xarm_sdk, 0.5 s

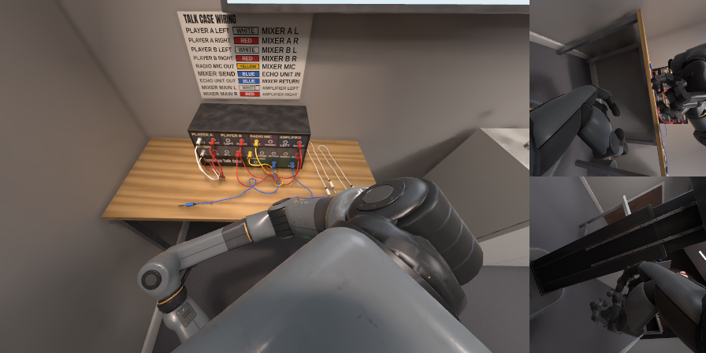R 164 133 811, -38 37 -85, -88 -41 21, 13, tips 17 26 108, 26 67 109, 6 44 75, -13 41 67. L 84 144 738, 21 -96 20, -87 -9 49, 12, tips 17 -26 108, 26 -66 109, 6 -44 75, -13 -40 67. Base. Head -35 52. Camera 111 -43 1442, 50 -36 -79, -58 -82 0
right.set_servo_cartesian([164.2, 132.6, 810.5, 166.0, 29.0, -71.8])
right.set_gripper_position(113)
right.move_thumb(17.4, 26.0, 107.9)
right.move_index(25.8, 66.6, 108.7)
right.move_middle(5.6, 43.8, 74.8)
right.move_ring(-13.1, 40.7, 67.1)
left.set_servo_cartesian([84.1, 144.2, 737.5, 68.2, -58.2, 31.4])
left.set_gripper_position(108)
left.move_thumb(17.4, -26.2, 107.6)
left.move_index(25.7, -66.0, 108.7)
left.move_middle(5.6, -43.7, 75.0)
left.move_ring(-13.1, -40.4, 66.7)
base.move(0.0, 0.0, 0.0)
head.move(-35.3, 52.1)

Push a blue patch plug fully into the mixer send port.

right.set_servo_cartesian([269.2, 93.5, 777.4, 193.7, 20.2, -33.4])
right.move_thumb(17.7, 25.3, 108.4)
right.move_index(25.4, 66.5, 108.7)
right.move_middle(5.6, 43.8, 74.9)
right.move_ring(-13.3, 40.7, 66.5)
left.set_servo_cartesian([84.0, 144.0, 737.6, 68.2, -58.3, 31.3])
left.set_gripper_position(109)
left.move_thumb(17.4, -26.0, 107.2)
left.move_index(26.2, -66.8, 108.7)
left.move_ring(-13.1, -40.4, 66.6)
